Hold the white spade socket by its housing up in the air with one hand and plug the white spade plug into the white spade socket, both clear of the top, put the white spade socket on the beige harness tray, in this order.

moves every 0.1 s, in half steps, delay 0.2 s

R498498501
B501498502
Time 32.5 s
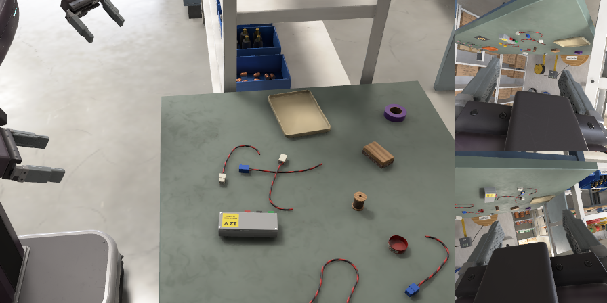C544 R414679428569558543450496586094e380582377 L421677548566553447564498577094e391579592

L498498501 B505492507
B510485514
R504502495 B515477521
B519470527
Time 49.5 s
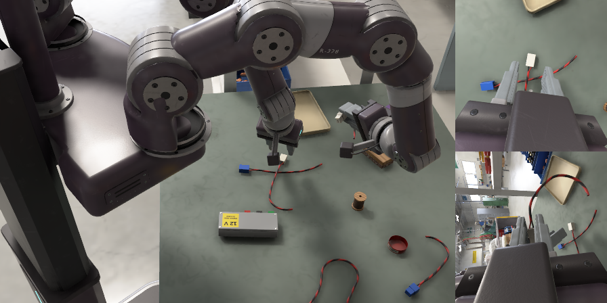C544 R566679465467534588542589482015e554597410 L535715475515591539593500464038e491602458

hold
hold
R494496502
R493496504 L494496502
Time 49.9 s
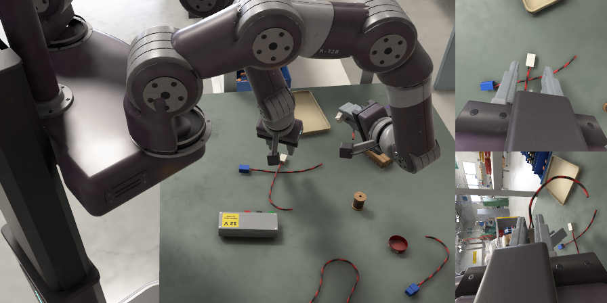C544 R566679464467534588542589482015e554597410 L535715475515591539593500464038e491602458

hold
R496498500
hold
hold
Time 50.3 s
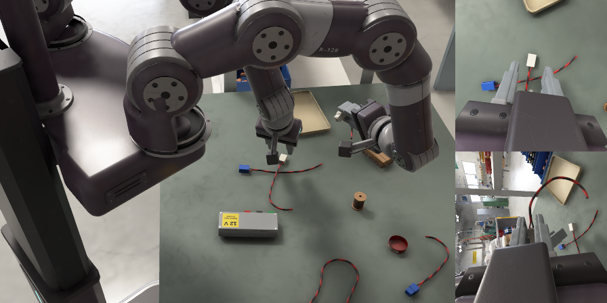C544 R565679465467534588542589482015e554597410 L534714475515591539593500464038e491601458

L499510503
L500524504
L501540509500502500500
L503548512
L502544511
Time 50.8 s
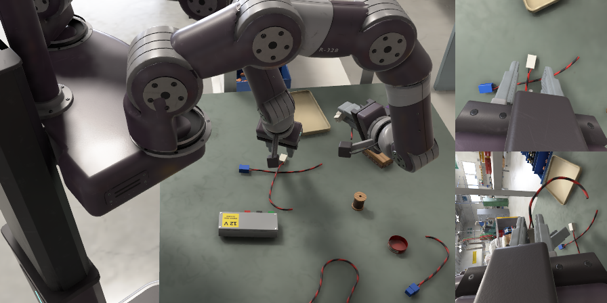C544 R565679465467534588542589482015e554597410 L535718475515591539593500464038e492604458

L503532508
L500520504
L499512503
L497506502
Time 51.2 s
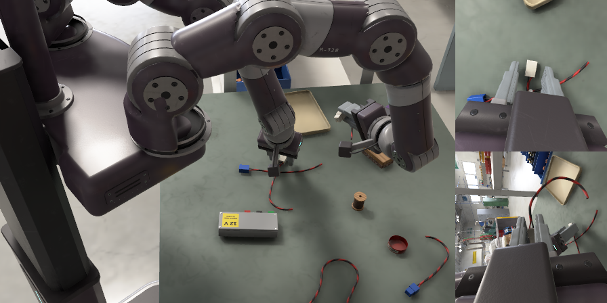C544 R565679465467534588542589482015e554597410 L536726478515591539593501463038e492614460

hold
hold
L497498499501500497491
hold
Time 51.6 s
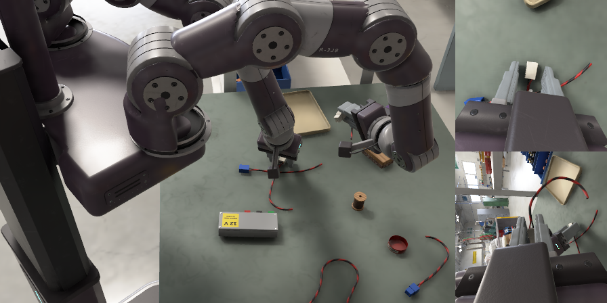C544 R565679465467534588542589482015e554597410 L536728478515591539593500463038e492616460

L497498499500500500500
hold
L498498501500500500490
hold
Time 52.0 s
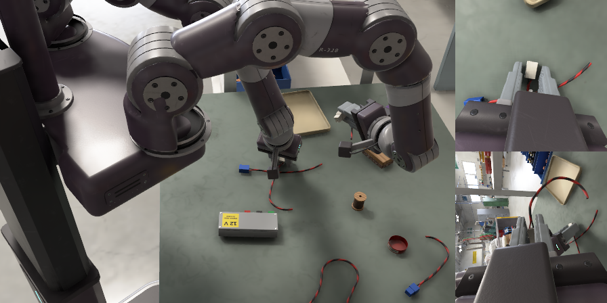C544 R565679465467534588542589482015e554597410 L536728478516591539593500463029e492616460

L496498500500500500493
L496498500
L497498499500500500492
L498498501500500500492
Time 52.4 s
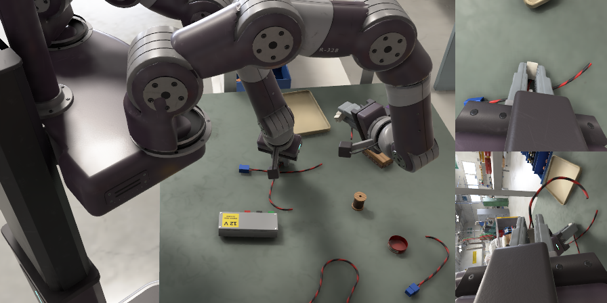C544 R565679465467534588542589482015e554597410 L536728478516591539593500463015e492616460

L497498499500500500492
L497496499
L496490500
L496470500
L497450502499500498500
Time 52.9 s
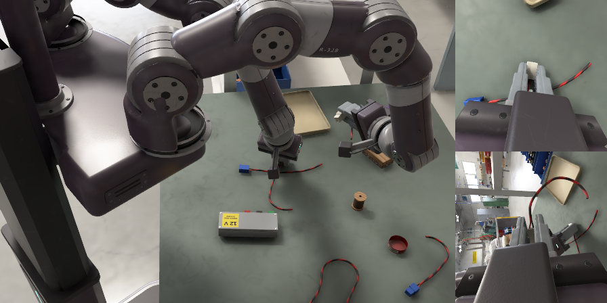C544 R565679465467534588542589482015e554597410 L536728478515591539593500463015e492616460

R494498506 L498440504494502499500
R490496514502502503500 L497438507487502499500
R484496527504504507500 L499446513475506495500
R480496539505504508500 L498458520466508491500
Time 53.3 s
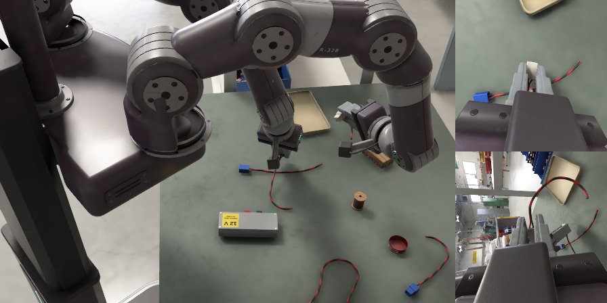C544 R565679465467534588542589482015e554597410 L536720478517591538593498462015e492606461

R475496547506504510500 L493464523458510486500
R475494549509506513500 L489464524454512480500
R475494549509506513500 L481462522455512474500
R473494550506506513500 L472462520457512470500
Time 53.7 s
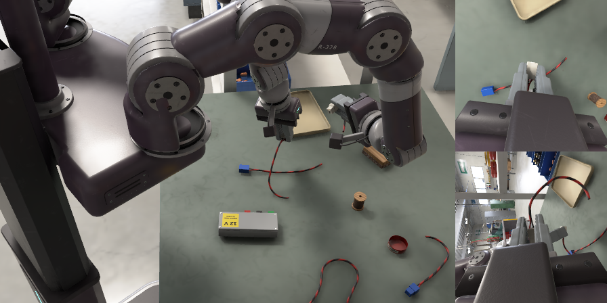C544 R562679473468529590536592484015e553598415 L536710481525596515590483459015e490593472

R472494549506506513500 L466462517460510464500
R474494548509506513500 L462462515464508459500
R475494549509506513500 L461460513467506455500
R475494549508506512500 L458460512468504454500
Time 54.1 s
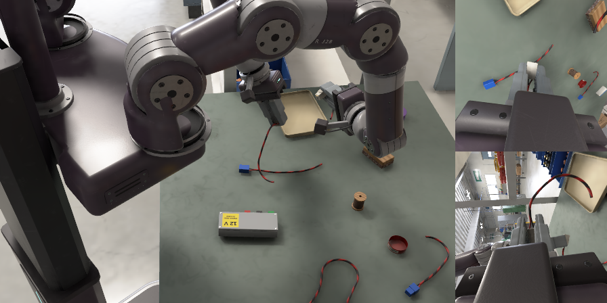C544 R556678484469521593526596487015e551601423 L532702486545588484579452461015e478588488

R475496549508506512500 L455458512472502452500
R474496548507506515500 L452454510474502448500
R474494548507506515500 L448450507474500448500
R474494548508506512500 L446448504475498450500
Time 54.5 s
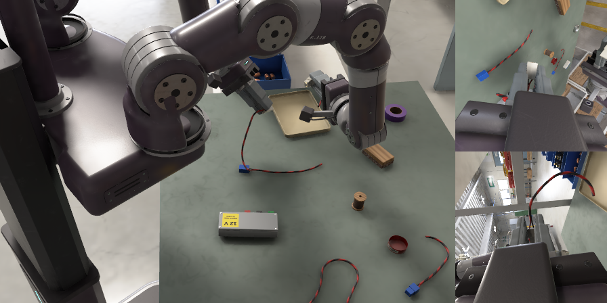C544 R552677495471513595516598492015e549604431 L523694489570563466557422473015e466591500

R472494546508506512500 L443446503477496448500
R473494543508506512500 L447446506478496450500
R468494532506506510500 L465456508480496458500
R464496518504504507500 L488466510487498468500e479540508
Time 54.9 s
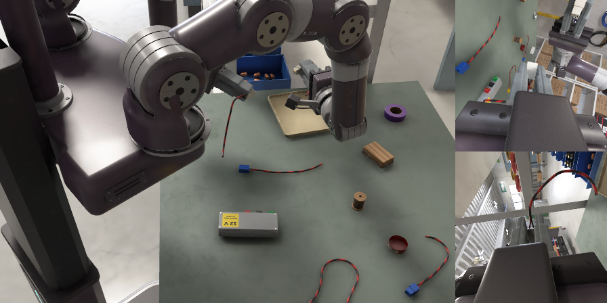C544 R546676505474505596506600496015e544607439 L512683490587527459525404488015e456599510

R459496502502502503500 L515480516493498481500
R456496490 L536490520496500490500
R460498485 L545496519
R466500488 L542500518
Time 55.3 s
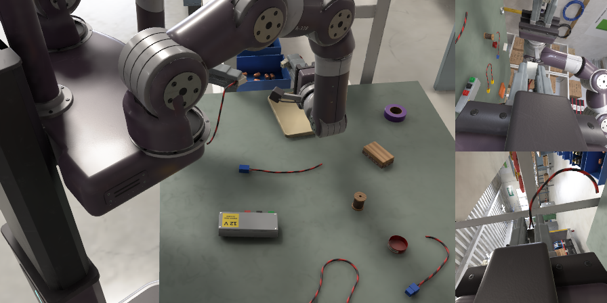C544 R539676510477501597500600499015e540608444 L509676493591502459502400498015e452606513

R479498492 L531500516
R487498494 L518498510
hold
R496498498
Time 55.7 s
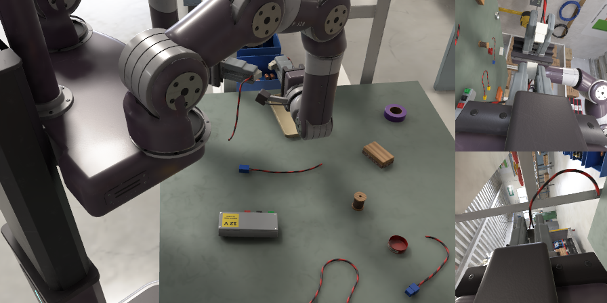C544 R532676508477501597500600499015e539607446 L518676497591501458500400499015e456608513

hold
hold
hold
hold
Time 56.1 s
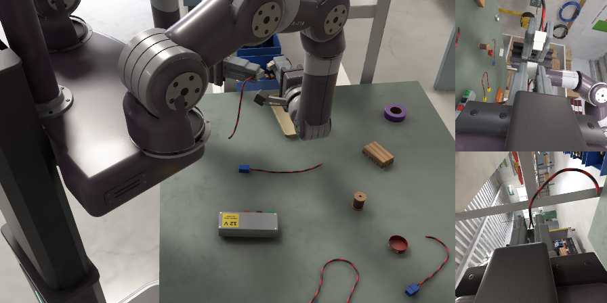C544 R531676507476501597500600499015e539607446 L519676497591501458500400499015e457608513

R499498498 L499500498
R501498497 L501500497
hold
hold
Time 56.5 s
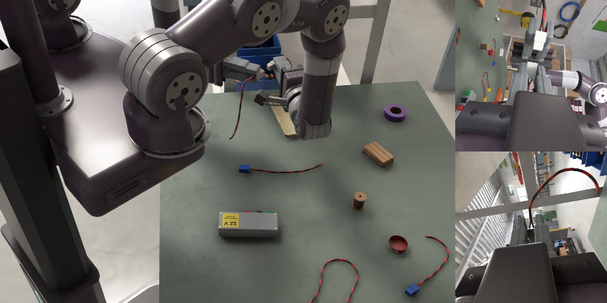C544 R532676507476501597500600499015e539607446 L519676497591501458500400499015e457608513

hold
hold
L501496502500498500500
L506494506501496497500
L509492511
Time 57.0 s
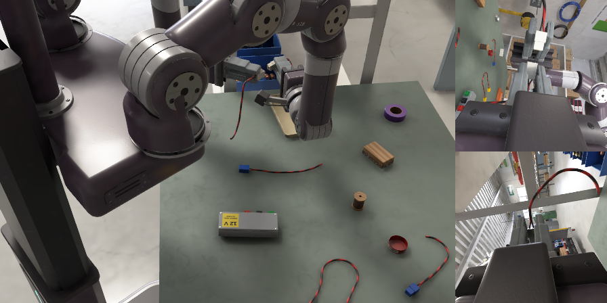C544 R532676507476501597500600499015e539607445 L519676497591501459500400499015e457608513

L512494511500498496500
L508496509
hold
L500498500
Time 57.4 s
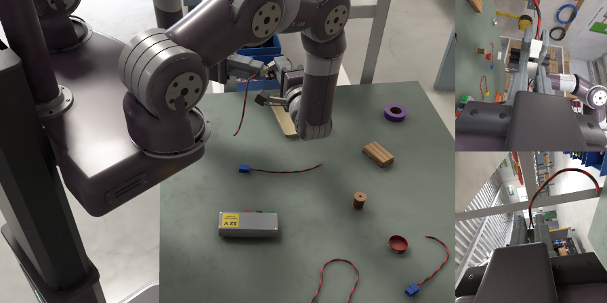C544 R532676507476501597500600499015e539607445 L521675499592499460499400499015e458609513

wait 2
L497498499
hold
L501498502498500501500
L502498503
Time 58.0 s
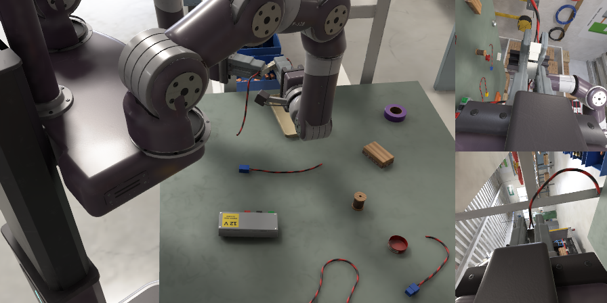C544 R532676507476501597500600499015e539607445 L522675500592498461498400499015e458609513

L502498503
L505498504
L505498504
L506498506
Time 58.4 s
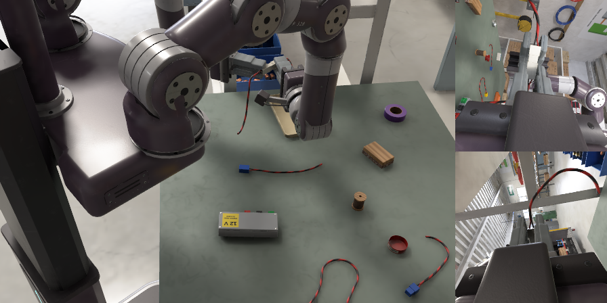C544 R532676507477501597500600499015e539607445 L523675501592499460498400500015e458609513

L506498506
L506498506
hold
L502498503
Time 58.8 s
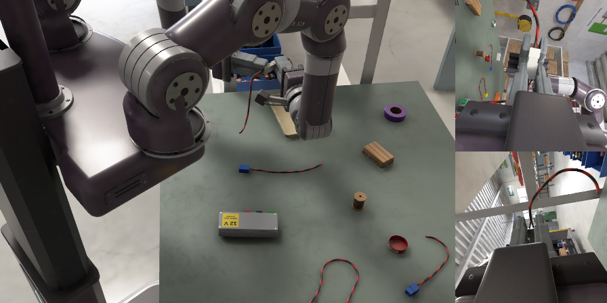C544 R532676508477501597501600499015e539607446 L524675502592498460498400500015e458609514

R492498495501498502500
hold
hold
L497498499
L495498496
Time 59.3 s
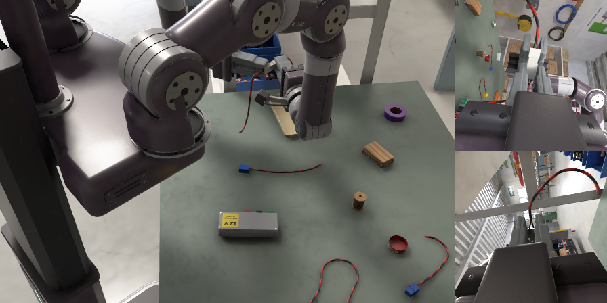C544 R532676508477500597500600500015e539607446 L524675502592498460498400500015e458609514

L495498496
L496498498500500500510
L497498499500500500507
L499498498
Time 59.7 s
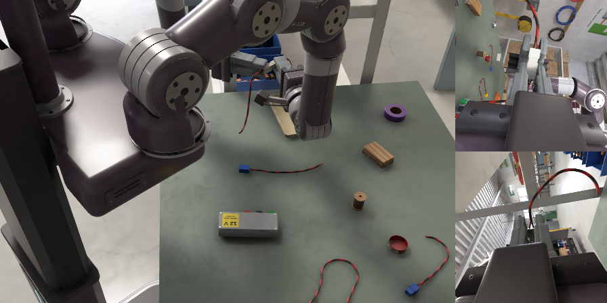C544 R532676507477500597500600500015e539607446 L523675502592499461498400500015e458609514

hold
R499498498 L497498495
L491498489
L484498479
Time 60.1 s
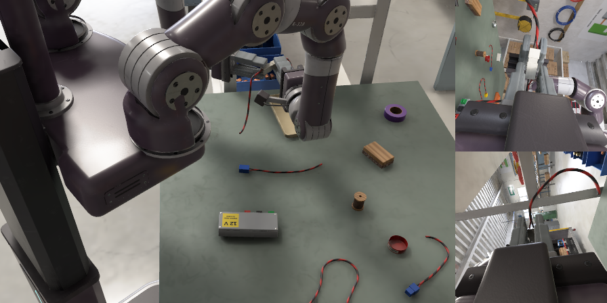C544 R532676507477500597500600500015e539607446 L523675502592499461499400500022e458609514

L483498473
L484498475
L490498485
L496500493
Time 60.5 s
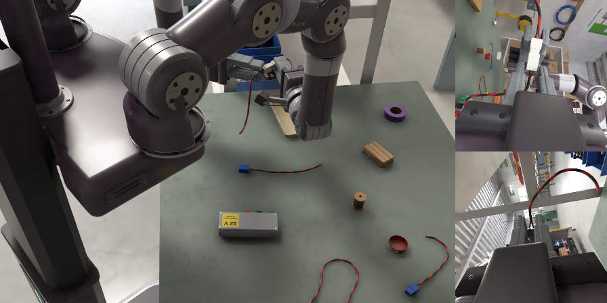C544 R532676507476500597500600500015e539607445 L521675498592499461499400500022e458608512

hold
hold
L497498499498500501488
hold
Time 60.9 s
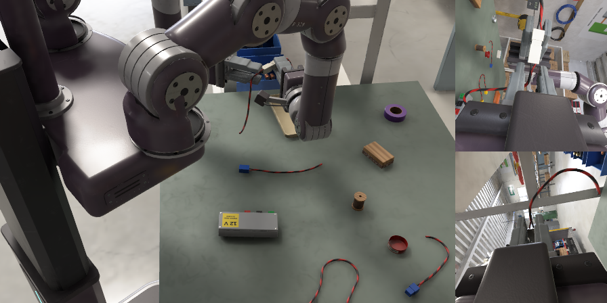C544 R532676507477500597500600500015e539607446 L520675496592499461499400500022e458608512

hold
hold
hold
hold
hold
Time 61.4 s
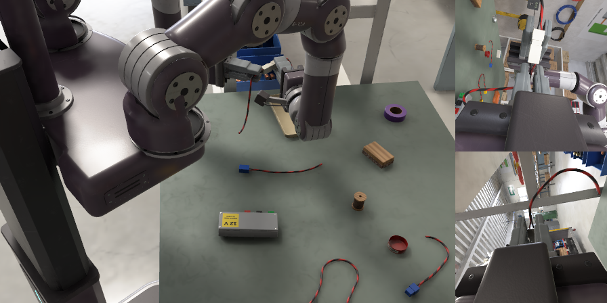C544 R532676507477500597500600500015e539607446 L520675496592499461499400501010e458608512

hold
L500498500
R496498498 L503498501502500499500
R495500496500498500500 L504498502
R492500495 L505496504501498497500
R490500492 L507496507
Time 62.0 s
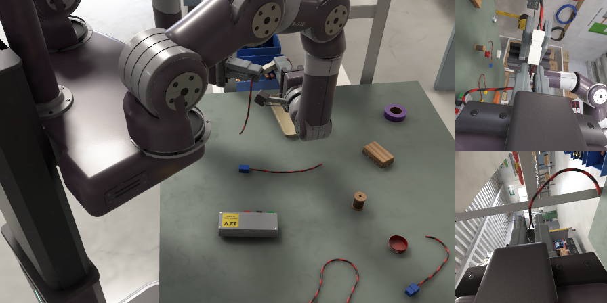C544 R532676507477500597500600500015e539607446 L520675496592499460499400500010e458608512

R487502491498496501500 L508494509502496499500
R486502490498494501500 L512494511
R485502488 L513494513502494499500
R484502486 L514492515
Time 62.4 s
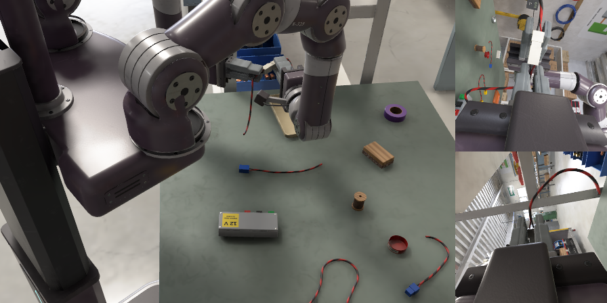C544 R532676507477500597500600500015e539607446 L520675496592498461498400500010e458608512

R483502487499492503500 L514492515
L514496515
L514498515502494496500
L514494515
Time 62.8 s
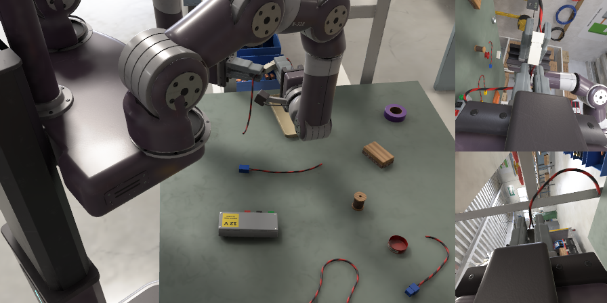C544 R532676507476500597500600500015e539607446 L521675497592499461499400500010e458608512

R481502486 L513490513
L513488513
L513488513
L514490515
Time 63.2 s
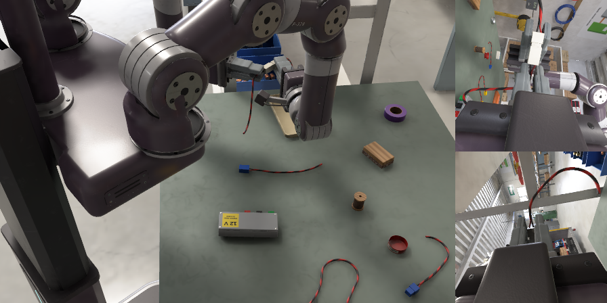C544 R532676507476500597500600500015e539607446 L521675497592498461498400500010e458609512

L514494515
L514498515
L516498514
L514494515
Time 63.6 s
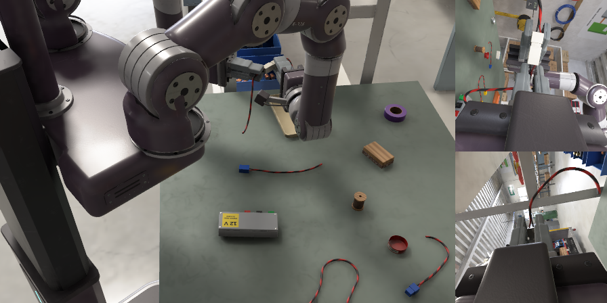C544 R532676507476500597500600500015e539607446 L521675497592498461498400500010e458608512

L514490515
L513488513
L513488513
L514492515
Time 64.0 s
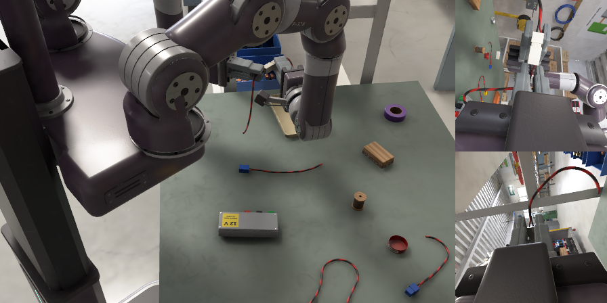C544 R532676507476500597500600500015e539607446 L521675497592498461498400500010e459609512

L514496515
L514498515
L516498514
L516494514
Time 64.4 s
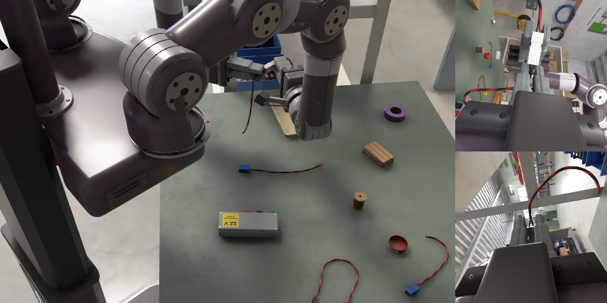C544 R532676507476500597500600500015e539607446 L521675497592498461498400500010e459609512

L513490513
L513488513
L513488513
L514490515
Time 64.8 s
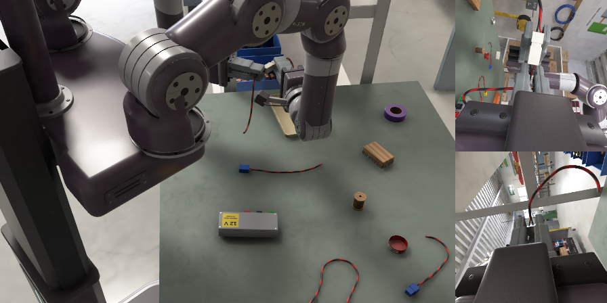C544 R532676507476500597500600500015e539607446 L522675497592498461498400500010e459609512

L514494515
L514498515
L514498515
hold
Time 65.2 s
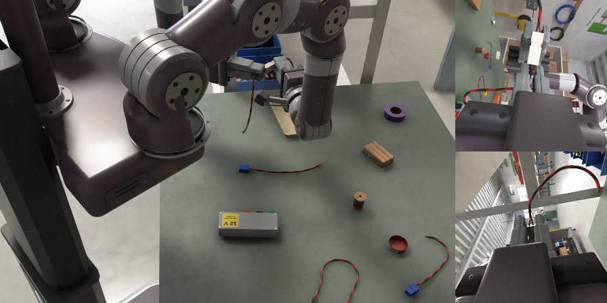C544 R532676507476500597500600500015e539607446 L522675497592498461498400500010e459609512

L513492513
L513490513
hold
hold
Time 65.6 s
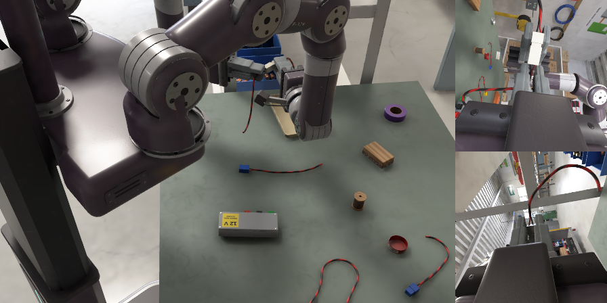C544 R532676507476500597500600500015e539607446 L522675498592498461497400500010e459609512

hold
R486502490500496500500 L510494508502496499500
R490500492 L506496506500496500500
R495500496500498500500 L501496502500498500500
R499498498500500500500 L494498499500500500514
L483498499504500500500
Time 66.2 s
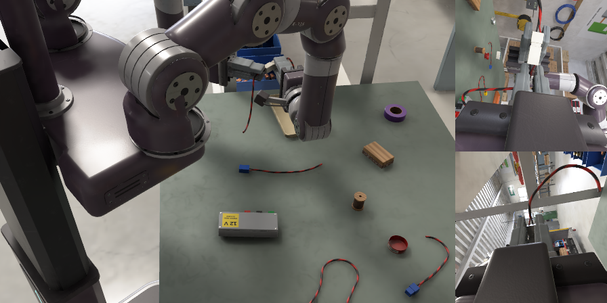C544 R532676507477500597500600500015e539607446 L522675498592498461498400500010e459609512

L476498499509502499500
R498498494 L483496496519508497500
R500498488500496500500 L495496489528514496500
R503498479500494500500 L503494486539520494500e497476495
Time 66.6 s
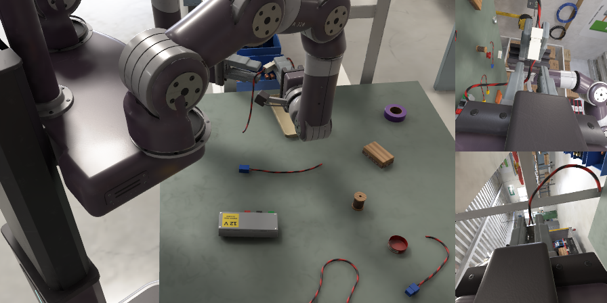C544 R532676507477500597500600500015e539607446 L519675498592499460498400498024e457608513

R507498470500492500500 L506496484546522494500e499470491
R505498463500488500500 L508494483548524493500e501466490
R506498461500486500500 L505494482546524494507
R505500459500488500500 L505496482549524495500
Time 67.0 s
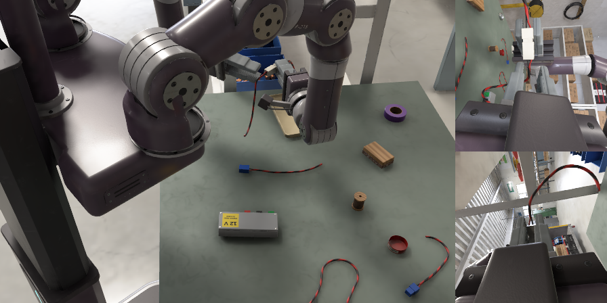C544 R533676503473500596500600500015e541607442 L519674495586509449492405470024e456603512

R505498459500488500500 L505496485549522495508
R506498461500486500500 L505496485548522493500
R506498461500486500500 L506496487548524493507
R505498463500488500500 L506494487547524496500
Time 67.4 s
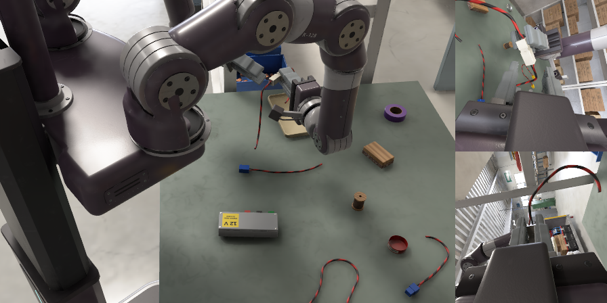C544 R534676495464500593500600500015e545608435 L521674492577525441481421441039e457595509

R503498467500490500500 L505494490547522496508
R501498476500492500500 L505496490546522494500
R500498486 L505496490548524493500
L504496491549524495500
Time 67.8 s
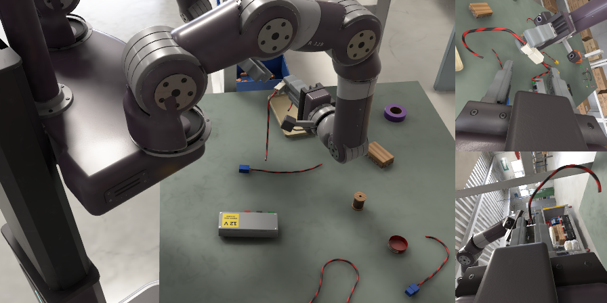C544 R536676488457500590500600500015e548608429 L523673490569541441468444424055e457587504

L504496491547522496500
L506496491546520494500
L509498492542520495500e494480468
L511502491531516497500
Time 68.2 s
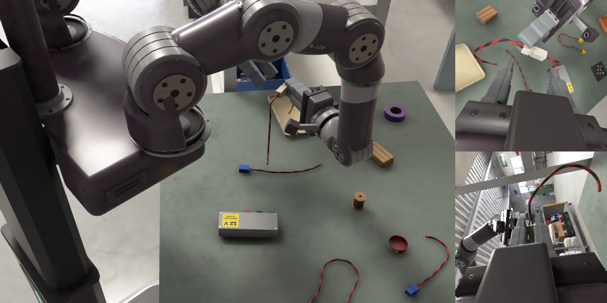C544 R536676485454500589500600500015e549609428 L524673487561561449451479416054e457579497

L510508489519510497500
R497498499 L509508492
L504508495503500501500
L501502497
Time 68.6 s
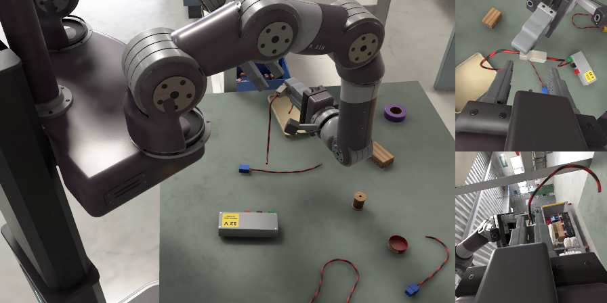C544 R536676485454500589500600500015e549608428 L527673485558570458441500420054e456577492

L499500498
hold
hold
hold
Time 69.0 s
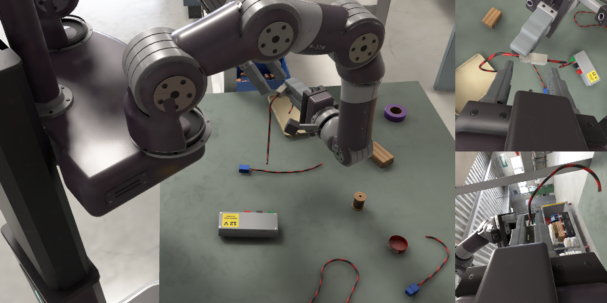C544 R536676485454500589500600500015e549608428 L528675485557571459441501420054e457578491

hold
hold
L496498500
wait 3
L501500497
L504504495499500498500
L507508493
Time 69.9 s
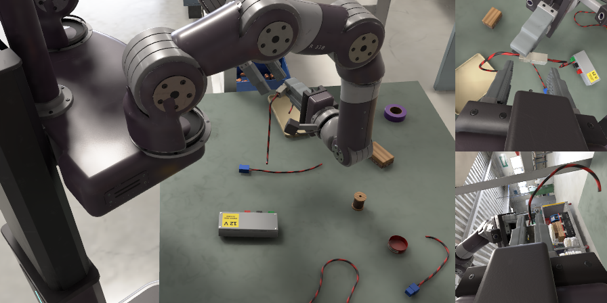C544 R536676485454500589500600500015e549609428 L528675485557571459441501420054e457578491

L509510492499498498494
L507506493
L502504496
hold
